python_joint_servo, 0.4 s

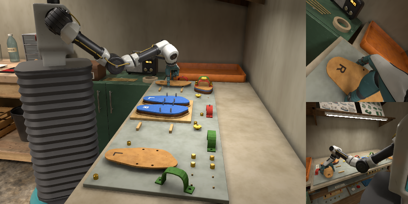R joints 46 -7 66 26 -88 -53, 617 -78 32, 1 1 -100, 49 87 1, 92, tips 15 -7 125, 24 99 126, 6 102 125, -10 40 62, -21 40 56. Torso joints 349. Base. Camera 34 -1477 429, 30 89 -33, 95 -32 -1
arm.servo_j([0.795, -0.118, 1.157, 0.452, -1.530, -0.917])
arm.gripper.move(0.092)
arm.move_thumb(0.015, -0.007, 0.125)
arm.move_index(0.024, 0.099, 0.126)
arm.move_middle(0.006, 0.102, 0.125)
arm.move_ring(-0.010, 0.040, 0.062)
arm.move_little(-0.021, 0.040, 0.056)
torso.move(0.349)
base.move(0.000, 0.000, 0.000)

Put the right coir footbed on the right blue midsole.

arm.servo_j([0.798, -0.119, 1.158, 0.453, -1.534, -0.914])
arm.gripper.move(0.077)
arm.move_thumb(0.015, 0.012, 0.127)
arm.move_index(0.023, 0.093, 0.127)
arm.move_middle(0.006, 0.092, 0.125)
arm.move_ring(-0.010, 0.041, 0.057)
arm.move_little(-0.021, 0.041, 0.052)
